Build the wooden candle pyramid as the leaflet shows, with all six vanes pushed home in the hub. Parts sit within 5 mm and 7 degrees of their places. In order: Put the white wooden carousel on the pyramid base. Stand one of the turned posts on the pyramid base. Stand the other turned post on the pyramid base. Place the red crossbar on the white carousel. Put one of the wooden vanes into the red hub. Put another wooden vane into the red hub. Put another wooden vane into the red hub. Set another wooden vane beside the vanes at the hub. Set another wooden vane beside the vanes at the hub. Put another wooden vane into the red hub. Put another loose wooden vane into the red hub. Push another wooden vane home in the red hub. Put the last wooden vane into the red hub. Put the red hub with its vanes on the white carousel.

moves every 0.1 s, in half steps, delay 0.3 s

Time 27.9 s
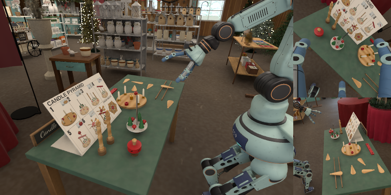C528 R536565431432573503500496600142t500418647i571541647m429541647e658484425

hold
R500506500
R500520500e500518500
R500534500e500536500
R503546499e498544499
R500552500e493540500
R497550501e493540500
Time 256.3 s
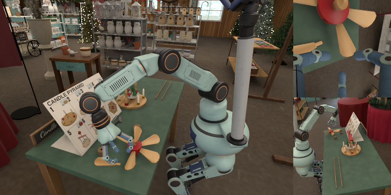C528 R477634371542590485548465420054t500466636i530517637m470517636e521548422

R474508509516534508500
R474508509516534508500
R476508511513534509500
R475510512513534509500
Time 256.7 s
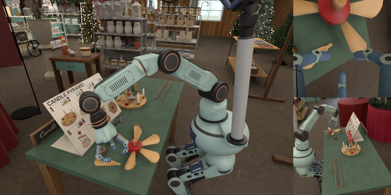C528 R472636373534594489528479406054t500466636i530517637m470517636e521548422

R475510512513534509500
R476510511512534511500
R476510511512536511500
R476508511512536511500
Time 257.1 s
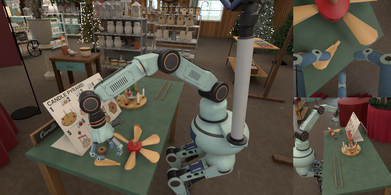C528 R466638375525596491503490401054t500466636i530517637m470517636e521548422

R473510511509534511500
R474510509509534511500
R476510511509536511500
R476510511507536512500
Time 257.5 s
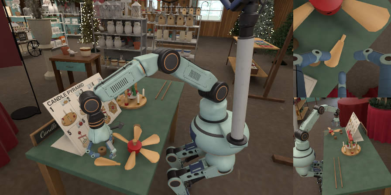C528 R460640378516599495477498403054t500466636i530517637m470517636e521548422

R476508511507536512500
R476510511505534511500
R481518507503526509500
R487524506503516507500
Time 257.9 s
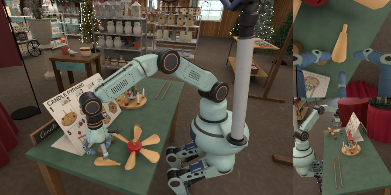C528 R455642380506600498452501412054t500466636i530517637m470517636e521548423

R496528502502508504500
R499530502
R500520500
R500508500
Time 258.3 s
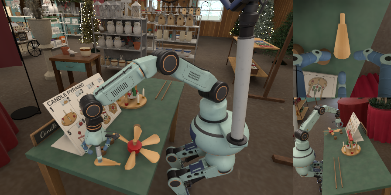C528 R451646382500600500438500422054t500466636i530517637m470517636e520550422

hold
hold
R501516498
R504532498498500499500
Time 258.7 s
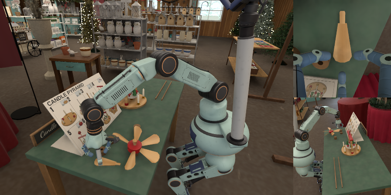C528 R451650382500600500437500422054t500466636i530517637m470517636e519551422

R503534499
R500528500t500501498i497499496m503499496
R501518498t500503499i497498499m503498499
R501510498t500508497i489493495m511494495
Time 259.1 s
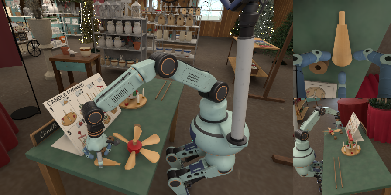C528 R451654382500600499437500422054t500466636i530517637m470517636e519553421

Rt500501498i499499498m501500498
Rt500501501i497498498m503498498
hold
Rt500503498i496497498m504497498
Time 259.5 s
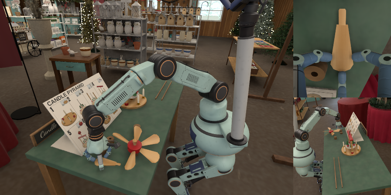C528 R451657381500600499437500422045t500469634i527515634m473515634e518555421

Rt500504497i495497498
Rt500505496i494497497m505497497
Ri494496497m506497498
Rt500506497i493495496m507496497
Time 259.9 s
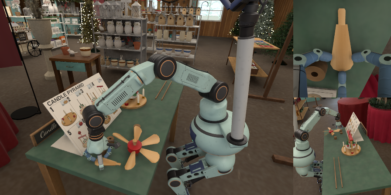C528 R452658381500600499437500422044t500468634i526515633m475515632e518555421

hold
R500498500t500507496i491494495m508495496
R502482501
R500464500500498500500t500508496i490493495m510494495
R501458498492490502500
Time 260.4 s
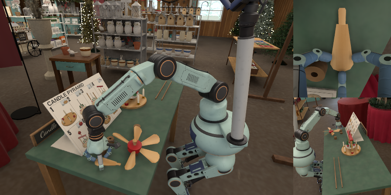C528 R452658381500600499437500422044t500468633i526515633m475514632e518555421

R504462498486482503500t500510496i489492494m511494494
R504470498481476504500
R503478495479472503500t500511495i487491493m512493493
R503482495479472503500i486491492m513492492
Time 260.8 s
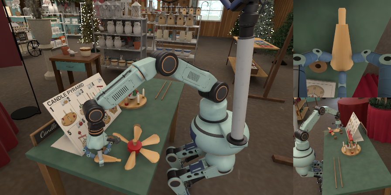C528 R452651381500600495441496419044t500468633i526515633m475514632e519551422

R503482495478472504500
R505484496476472503500t500512494i485490491m514491491
R507484497476472503500
R507488497476472503500t500514493i484489490m516490490
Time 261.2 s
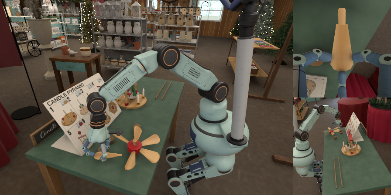C528 R453646380500598480459482411044t500468633i526515633m475515632e521545427

R508492498478474504500
R510492499478474504500i482488489m517490489
R512494501479476503500t500515492m518489489
R517498504484482502500t500516492i481487488m518489488
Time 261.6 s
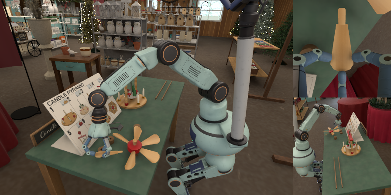C528 R454643378503593463479465409044t500468633i526515633m475514632e522542432

R522502507492490502500
R514500504497496501500t500517491i480487487m519488487
R506500502i479486486m520488486
hold
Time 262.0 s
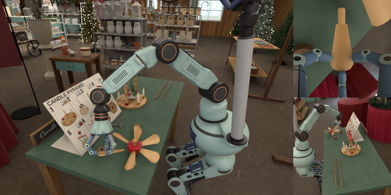C528 R457642379507587452493452412044t500468633i526515633m475514632e522541435

Rt500518490i478486485m521487485
hold
R503500502502500497500t500520489i477485484m522486484
R507502504i476485483m523486483
R507502504502500497500
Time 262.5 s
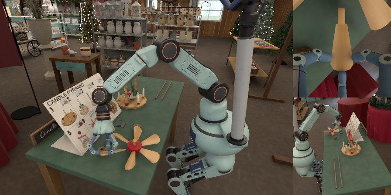C528 R459642379507587452494452412044t500468633i526515633m476514632e522540436

R507500504t500521488i475484482m524485482
R507500504500500500500
R507500504t500522487i474483481m525485481
R505500503497500501500
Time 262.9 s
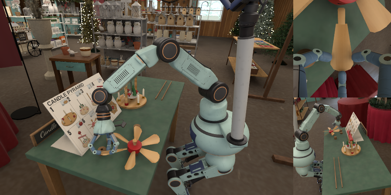C528 R460642380509588453493453412044t500468634i526515633m476514632e522540436

R503500502496500499500
R503498502496500499500
R504498505494500501500
hold
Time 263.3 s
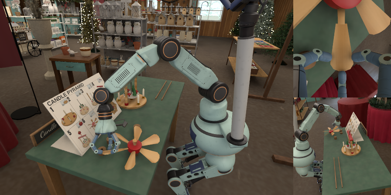C528 R461642381509587452493452412044t500468634i527515633m476514632e523539437

hold
hold
R504504498506496499500
R505506496511496498500
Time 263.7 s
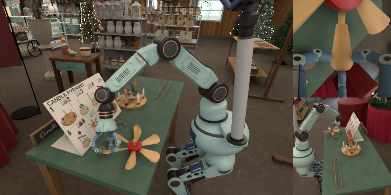C528 R462641381509586449493450414044t500468634i526515633m475514632e523538438

R507506497509498497500
R511504502
R514504504
R516504506m525484480
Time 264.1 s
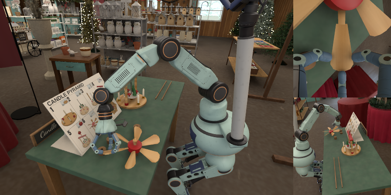C528 R462642381510588453494454412044t500468634i526515633m475514632e523539437

R516504506
R514502507
R516502508
R519504508
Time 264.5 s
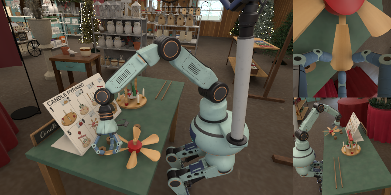C528 R464643381511588454494454411044t500469634i526516633m475514632e524538436

R516504506501498498500
hold
Ri474483479m526485480
R512502503
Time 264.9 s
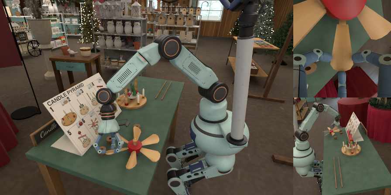C528 R465643382510588454495454411044t500469634i526516633m475515632e524537437

hold
R515500503502498501500
R516500501503496502500
R517502504
R517504507
hold
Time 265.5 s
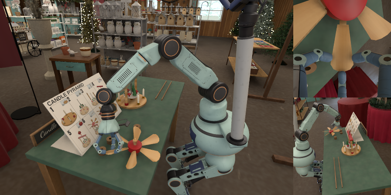C528 R465643382510588454496454411044t500469634i525516633m474515632e525536437

R516504506
R509502504503500499500
hold
hold
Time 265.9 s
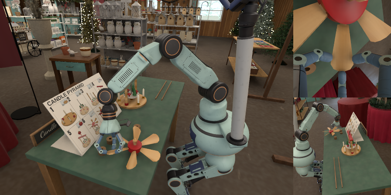C528 R466643382510589455498455411044t500470634i524518633m475515632e525536437

Rt500521486i479479481
R508504503501500496500
R503508499503500492500
R498510499505500489500t500513493i486488491m516491491
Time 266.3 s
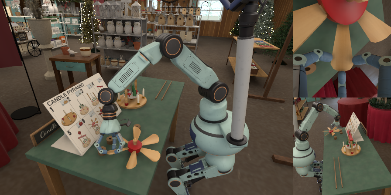C528 R466643382509589456498456410043t500469634i522519632m474515632e526535437

R497510498504500491500t500501500i498499500m502499500
R498508499502500494500t500498502i501501500m498501500
Rt500496505i503502501m496502502
Rt500496505i504503501m496502502
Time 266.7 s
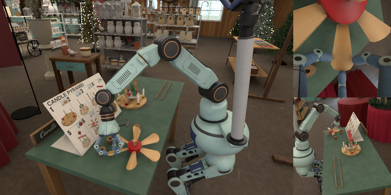C528 R466644382514589457495457410043t500469634i522519632m475515632e524538436

Rt500498502i506503504m495503504
Rt500500498i506500504
Ri505498503
Ri503497501
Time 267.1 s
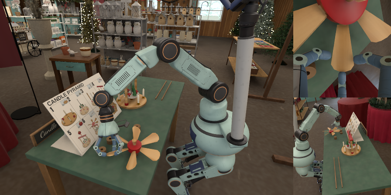C528 R466645382516589458495458409049t500466638i524521633m472516634e522540435

hold
R498500499t500499500i501498500
Rt500498501
R500500500
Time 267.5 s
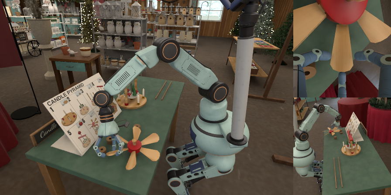C528 R466645382516589458495458409055t500466637i530519637m469518637e522540435

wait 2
R497478508
R494458516
R493454517501506496500
R496460514501516491500
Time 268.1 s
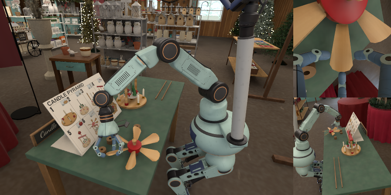C528 R466645382516589458495458409056t500464637i531518637m469518637e522540435

R497474508503524488500
R501486503504530486500
R500492500504532486500
R499494502504534483500
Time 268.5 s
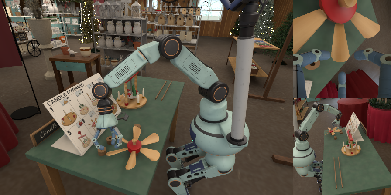C528 R464636385516589457488459410056t500464637i531518637m469518637e525536438

R499498502504534483500
R499498502504532483500
R502498501506532484500
R502498501506532484500
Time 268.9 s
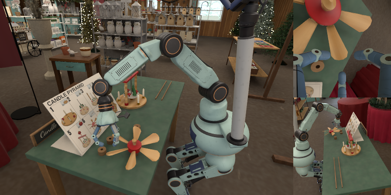C528 R464633385516589456463464414056t500464637i531518637m469518637e526535439

R500498500504534483500
R499500502504534483500
R499500502503532485500
R500500500503532485500
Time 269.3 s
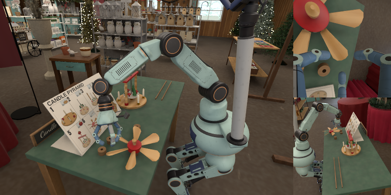C528 R465633386516588456439473425056t500464637i531518637m469518637e526535439

R500500500504532483500
R499500502504532483500
R499500502504532483500
R500500500504532483500
